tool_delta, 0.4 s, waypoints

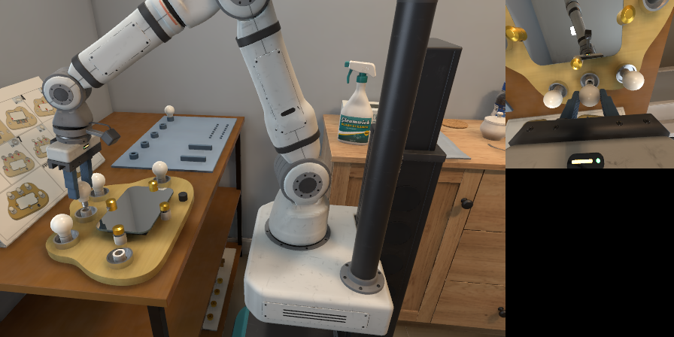R -380 384 646, -13 99 2, -16 0 -99, 37. Base. Camera 1261, 0 46 89, 100 0 0

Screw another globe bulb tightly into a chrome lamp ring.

R499500503500500500491 B500500500
